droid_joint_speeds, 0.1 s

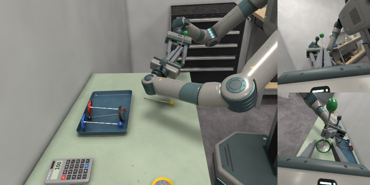R joints 38 16 -43 107 -106 64 -52, 555 134 164, 5 90 -43, 94 11 33, 66. L joints 46 40 -58 77 -16 87 -113, 537 128 221, -40 -88 25, -91 34 -25, 4. Torso joints 777. Camera 508 1147 609, 20 -83 -52, -98 -19 -7

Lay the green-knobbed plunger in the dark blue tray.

[0.00, -0.01, -0.02, 0.02, -0.06, 0.00, 0.02, 0.18, 0.00, 0.00, 0.00, 0.00, 0.00, 0.00, 0.00, 1.00, 0.000]
